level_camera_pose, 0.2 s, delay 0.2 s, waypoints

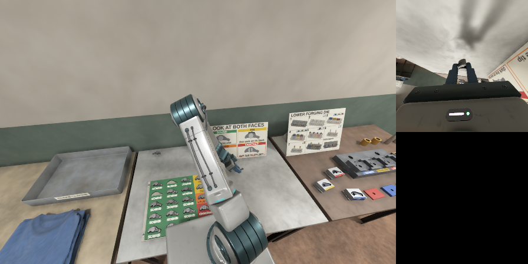R 243 735 456, 68 72 -11, -7 21 98, 20. Base. Camera 787, 0 68 73, 100 0 0
R561684364568572489493521598020 B500500500

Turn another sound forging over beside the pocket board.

R557682364570570488483533593018
